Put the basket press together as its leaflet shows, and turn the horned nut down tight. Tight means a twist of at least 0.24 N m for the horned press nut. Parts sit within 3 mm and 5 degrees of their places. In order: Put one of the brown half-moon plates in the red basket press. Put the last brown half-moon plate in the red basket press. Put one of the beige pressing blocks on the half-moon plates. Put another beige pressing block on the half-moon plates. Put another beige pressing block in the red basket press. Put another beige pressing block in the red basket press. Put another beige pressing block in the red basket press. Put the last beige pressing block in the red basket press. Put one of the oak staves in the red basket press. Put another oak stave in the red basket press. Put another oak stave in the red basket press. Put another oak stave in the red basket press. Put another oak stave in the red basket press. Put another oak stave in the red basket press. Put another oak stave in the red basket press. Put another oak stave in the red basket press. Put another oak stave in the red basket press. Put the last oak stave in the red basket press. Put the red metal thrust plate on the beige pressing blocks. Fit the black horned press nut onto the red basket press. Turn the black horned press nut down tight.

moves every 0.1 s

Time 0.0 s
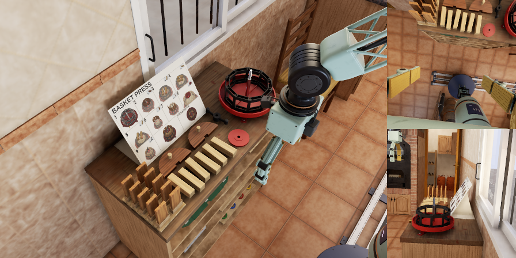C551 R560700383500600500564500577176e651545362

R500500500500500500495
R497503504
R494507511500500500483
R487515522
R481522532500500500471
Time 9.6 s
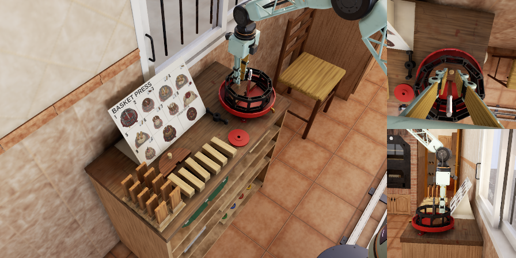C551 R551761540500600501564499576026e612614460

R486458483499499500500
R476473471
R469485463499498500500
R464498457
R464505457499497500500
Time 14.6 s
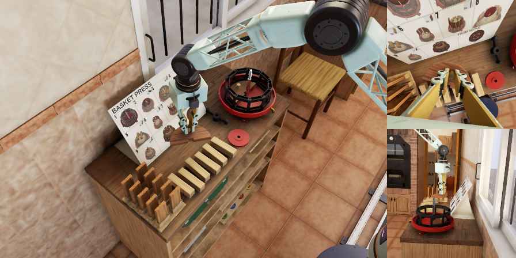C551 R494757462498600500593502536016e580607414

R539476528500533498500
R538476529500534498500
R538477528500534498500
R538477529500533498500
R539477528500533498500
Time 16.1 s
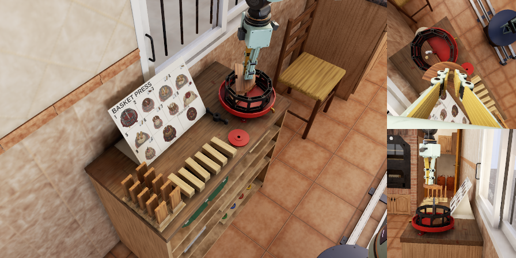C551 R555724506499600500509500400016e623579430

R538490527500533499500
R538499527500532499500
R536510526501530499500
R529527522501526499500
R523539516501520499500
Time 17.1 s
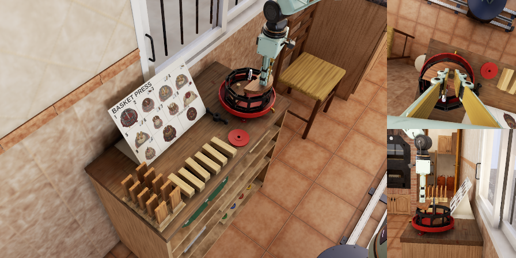C551 R576749520500600500450500414016e628588447

hold
hold
hold
hold
R494501504501499501500
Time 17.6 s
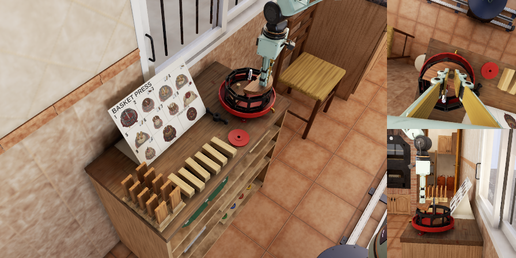C551 R576749520500600500450500414016e628588447

R489503508502498502500
R489507508
R493512505502499501500
R497518502
R499525500
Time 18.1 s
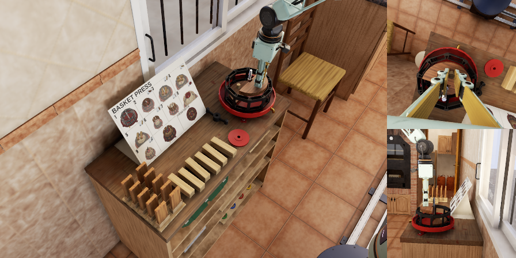C551 R572756523498600502452501413016e625592449

R500535500
R500540500
R500535500
R500525500
R501516499
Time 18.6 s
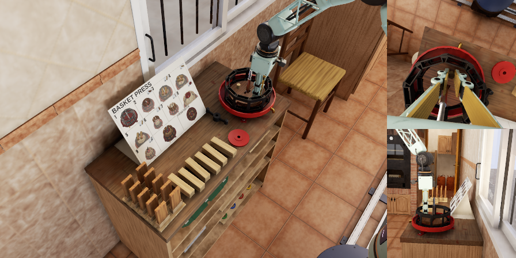C551 R572773523498600502452501413016e621602456

R500512500
R501506500
hold
hold
hold
R500500499500500500510
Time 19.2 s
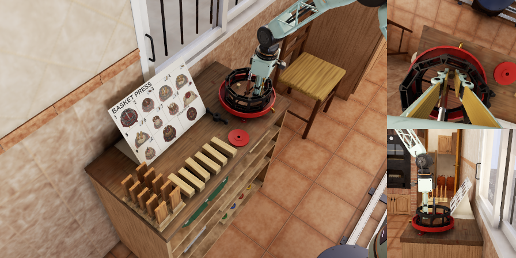C551 R572775523498600502452501413016e620603457

R500500499500500500508
R500500500
hold
R500499500
R500491500
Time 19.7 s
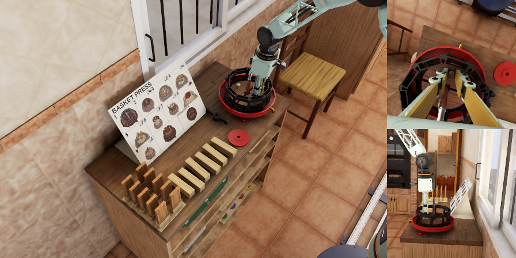C551 R572775523498600502452501413025e620603457

R500481500
R499465499500499500500
R499454498500497500500
R497447494499493499500
R495447490499488499500
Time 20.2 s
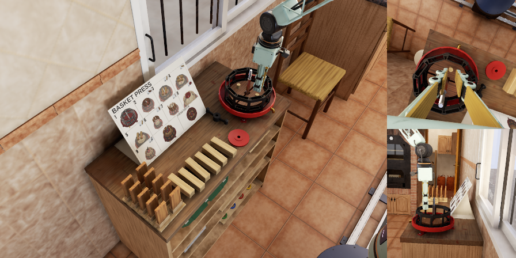C551 R571757522498600503456502410025e625593449

R491452484499479499500
R488457477500472499500
R485470473499467498500
R485481472499465498500
R485491472499465498500
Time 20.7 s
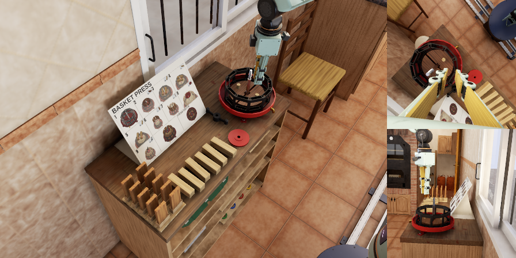C551 R565737510499600502505502400025e626581436

R485496471499465499500
R485501472499465499500
R485504473499465499500
R486506471498465499500
R485509471499465499503
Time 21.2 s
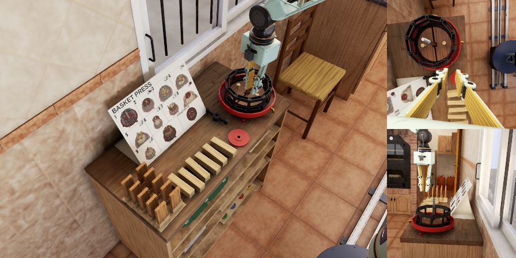C551 R557738495500600501564501423025e622579429

R485512472499465500500
R485514471499465500505
R486518472499464500500
R485521471499464500500
R485525471499464500500
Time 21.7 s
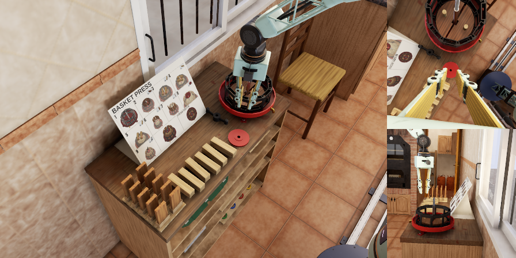C551 R549746480500600501598500478030e614581423

R485527471499464500505
R485529471499464500500
R486529471499465501503
R485530471499464501500
R485531471499464501503
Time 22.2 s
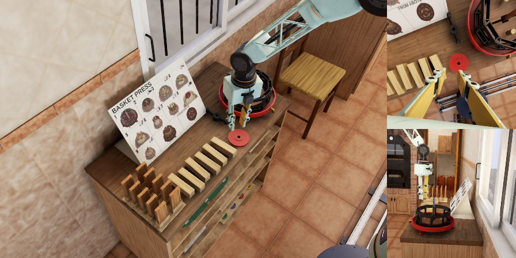C551 R542761465500600500590499543038e603587420

R485532471500465501500
R487531474500468501500
R491526483500478501500
R496521492499489500500
R499511497
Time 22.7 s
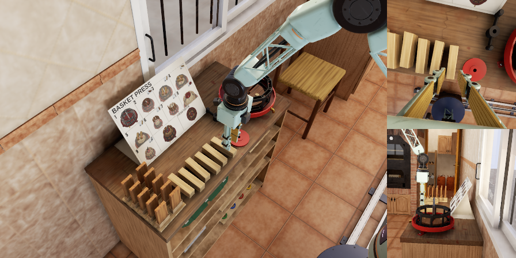C551 R536776455501600501561499579041e593595418

hold
hold
R500500501500500501500
hold
hold
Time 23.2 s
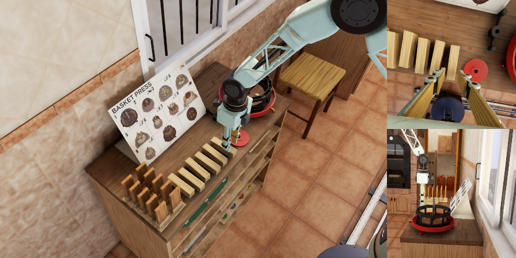C551 R536777454500600500560500580041e592595418

R500507500
R501514499
R501518499
R500515499
R500509500
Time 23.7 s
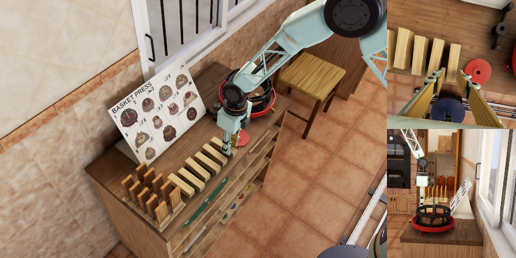C551 R536783454500600500560500580041e590599420

hold
R500500500
R500500500500500500460
hold
R500500500
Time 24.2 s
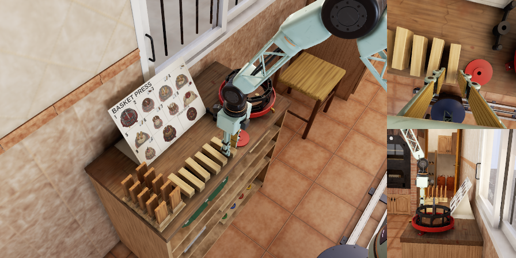C551 R536784454500600500560500580040e589600420

hold
hold
hold
R500498500
R501491501
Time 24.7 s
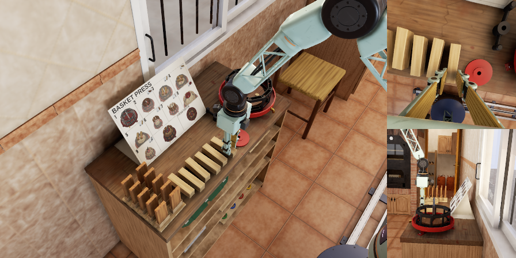C551 R536784454500600500560500580029e589600420

R502481504
R506469512
R510460522500501500500
R514458531
R517461537
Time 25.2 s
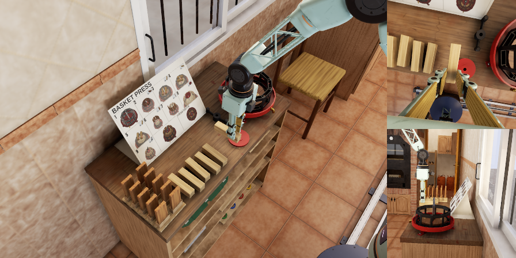C551 R541766464499600500561500579029e600590420

R518465539
R518466541500501499500
R519468542
R519469543501501499500
R520470542
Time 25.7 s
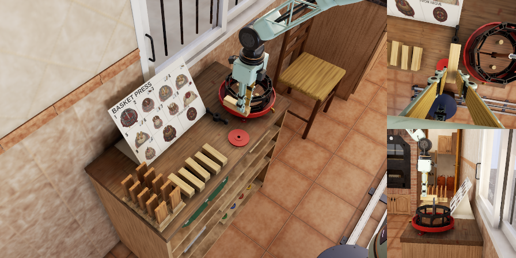C551 R551748486500600499562501578029e613584427

R520471542
R519471543501501500500
R519470543
R520471543501501499500
R520472543501501499500
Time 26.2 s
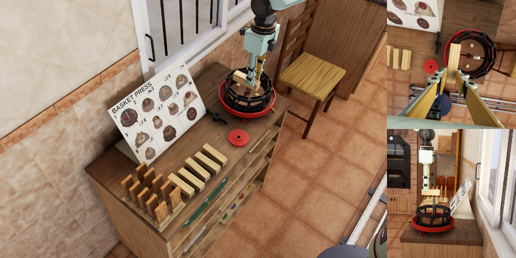C551 R561733508500600499563501578029e624581435

R520474544
R520475544501501500500
R519480542
R518486539502501499500
R513497528502501499500
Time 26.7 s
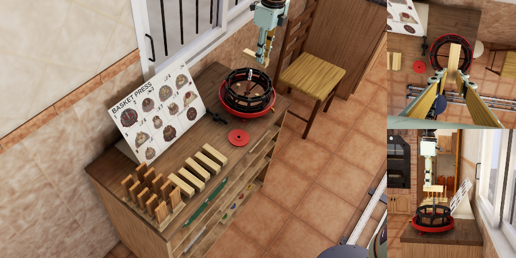C551 R572722530500600499564501577029e632584444

R507509516
R503528507
R501544502
R500553500
R499552499
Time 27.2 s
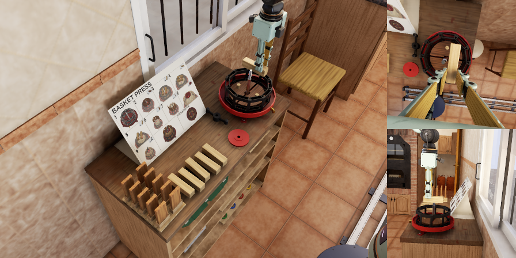C551 R573741533501600499564500576029e629591451

R500540499
R500527500
R501512499
R500504500
hold
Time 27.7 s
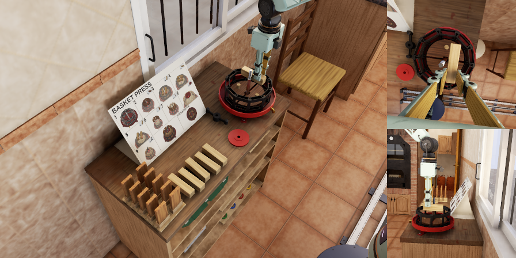C551 R573751533500600500564500576029e626597454

hold
R500507500
R500516500
R500525500
R500528500
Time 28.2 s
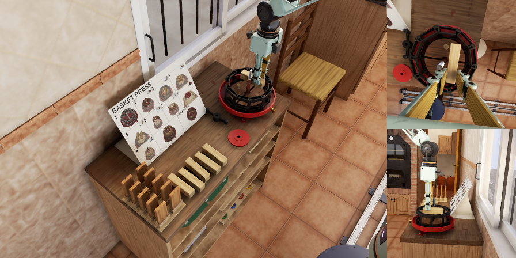C551 R573759533501600500564500576029e625600456

R500528500
R500525500
R500518499
R500512499
R500505500
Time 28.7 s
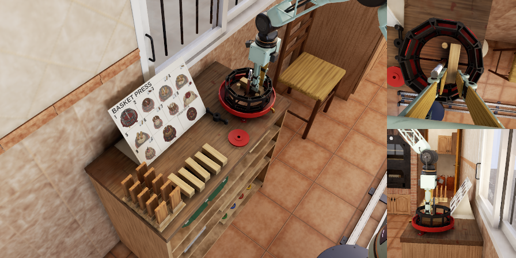C551 R573769533500600500564500576029e622605460

hold
hold
R500500500
R500500500500500500510
R500500500500500500507
hold
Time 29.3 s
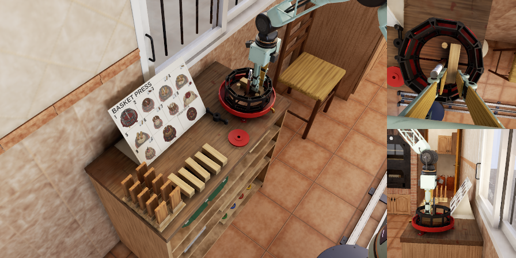C551 R573769533500600500564500576033e622606460

hold
R500498500
R500491500
R499482498
R494472492
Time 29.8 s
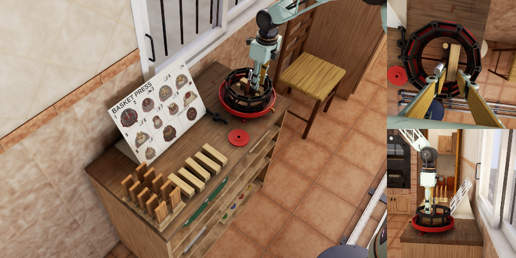C551 R572764532500600500565500576036e623603459

R487467483
R478472471500501500500
R471481461
R467491456
R466496454
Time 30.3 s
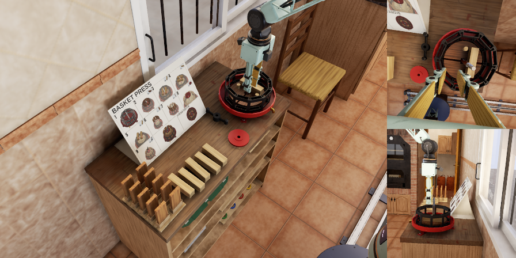C551 R559753514500600501565499576036e619594446

R466500455499501500500
R467504455
R467508456
R467510456498501500500
R467513456
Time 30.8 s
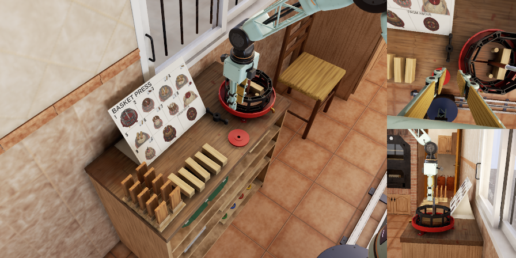C551 R541756491501600501567499574036e607592433

R468515456499501501500
R469516457
R469518458499501501500
R469520458
R469522458499501501500
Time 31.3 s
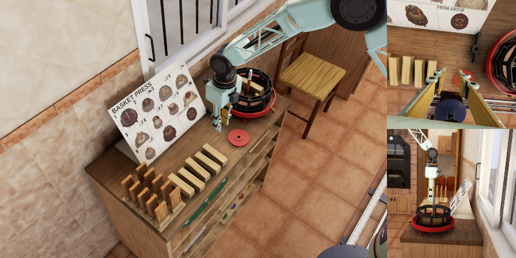C551 R525766469501600501568499573036e594597423

R470523459
R472524463
R480522474
R488518485
R496510494
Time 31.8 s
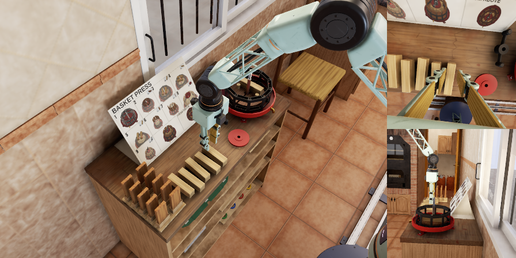C551 R514777454501600501568499573036e583604415

hold
R500499500499501501500
R500499501
hold
hold
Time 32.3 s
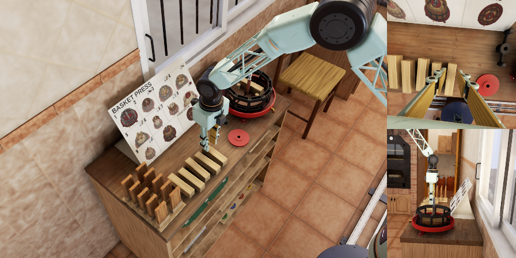C551 R514777454500600500569500573036e583605416

hold
R500507500
R500514499
R500518499
R500516500
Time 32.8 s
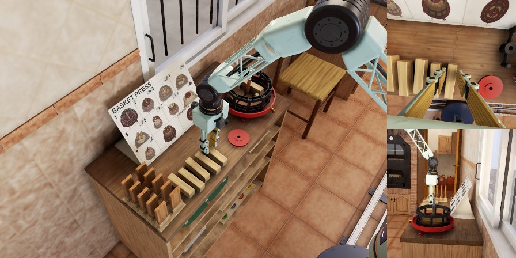C551 R514782454500600500569500573036e581607417

R500510500
hold
hold
R500499500500500500464
hold
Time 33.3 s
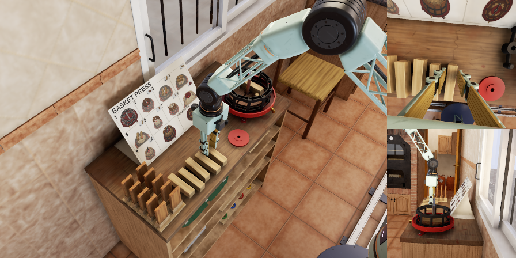C551 R514784454500600500569500573036e580609417

hold
hold
hold
hold
R500498500
R501491501
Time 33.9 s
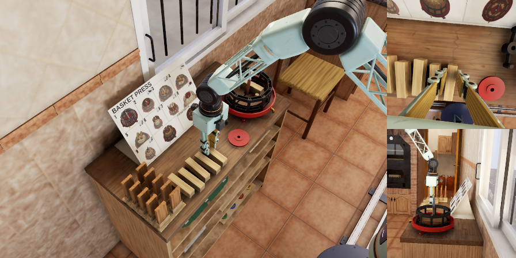C551 R514784454500600500569500573029e580609417

R502482503
R507470513500499500500
R512463524
R516461534
R518466539
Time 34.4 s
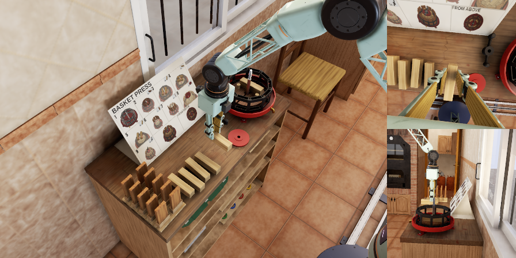C551 R519767465499600500568501573029e589600419

R519471543500499499500
R521474544
R521476545501499500500
R522477545501499500500
R522479545
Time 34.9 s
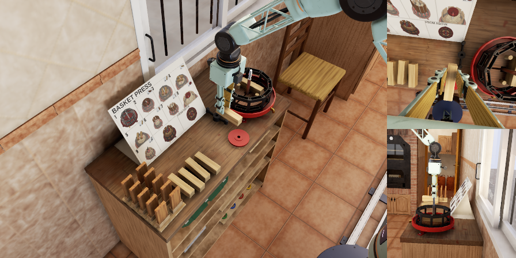C551 R530754488499600499567501575029e601595429

R522480546501499499500
R522481547
R522483548501499499500
R523486548
R523490548
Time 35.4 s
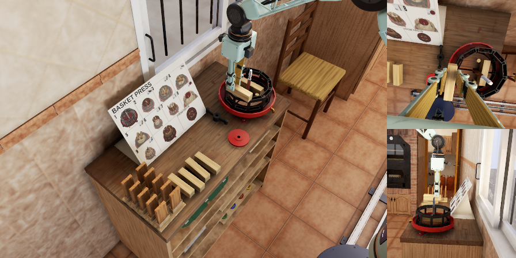C551 R542745513500600499566501576029e610596441

R523494548501499500500
R521499546
R516506534
R509512520
R503517508
